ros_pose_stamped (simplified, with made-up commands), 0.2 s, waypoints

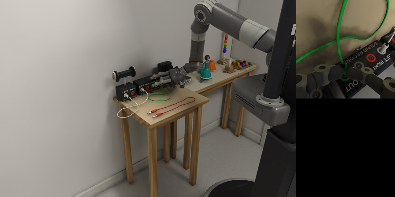R 696 288 43, 44 63 -64, -25 77 59, 3, tips 0 -16 160, 30 95 177, 0 10 160, -30 95 176. Camera -629 768 703, 85 -24 -47, -29 -96 -4
pose: {position: {x: 0.6959, y: 0.2877, z: 0.0425}, orientation: {x: -0.042, y: 0.905, z: 0.335, w: 0.258}}
gripper: {position: 0.0029}
thumb: {thumb_x: 0.0000, thumb_y: -0.0161, thumb_z: 0.1601}
index: {index_x: 0.0303, index_y: 0.0947, index_z: 0.1765}
middle: {middle_x: 0.0000, middle_y: 0.0101, middle_z: 0.1595}
ring: {ring_x: -0.0303, ring_y: 0.0949, ring_z: 0.1758}

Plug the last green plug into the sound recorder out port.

pose: {position: {x: 0.6978, y: 0.2884, z: 0.0431}, orientation: {x: -0.025, y: 0.911, z: 0.331, w: 0.246}}
gripper: {position: 0.0000}
thumb: {thumb_x: 0.0000, thumb_y: 0.0088, thumb_z: 0.1391}
index: {index_x: 0.0303, index_y: 0.0946, index_z: 0.1766}
middle: {middle_x: 0.0000, middle_y: -0.0209, middle_z: 0.1373}
